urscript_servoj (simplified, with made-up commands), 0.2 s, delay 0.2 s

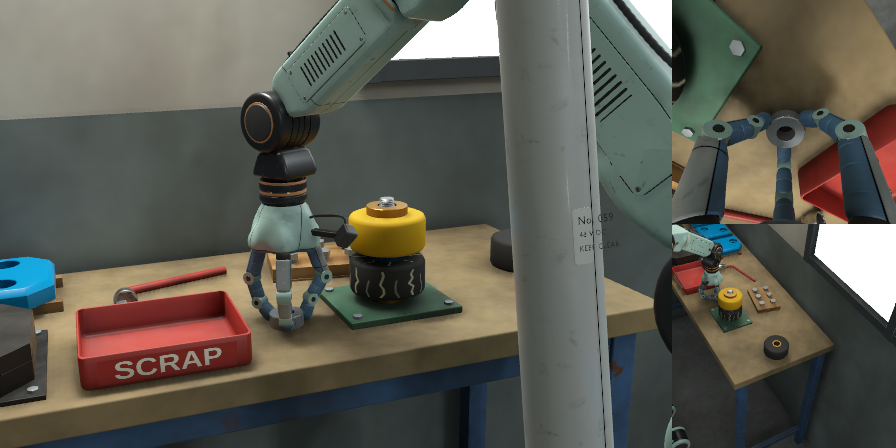R joints -27 26 92 -6 52 -71, 454 235 16, -1 0 -100, -19 98 1, 36, tips 0 -24 146, 24 14 146, -23 14 146. Torso joints 174. Base. Camera -443 477 377, 91 -32 -25, -33 -94 -2
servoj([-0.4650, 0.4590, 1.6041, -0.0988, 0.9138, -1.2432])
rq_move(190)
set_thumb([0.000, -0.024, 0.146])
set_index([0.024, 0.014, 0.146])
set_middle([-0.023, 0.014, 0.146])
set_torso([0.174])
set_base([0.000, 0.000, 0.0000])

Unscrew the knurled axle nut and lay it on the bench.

servoj([-0.4676, 0.4341, 1.5936, -0.0965, 0.9493, -1.2455])
rq_move(181)
set_thumb([0.000, -0.028, 0.146])
set_index([0.027, 0.015, 0.147])
set_middle([-0.026, 0.015, 0.146])
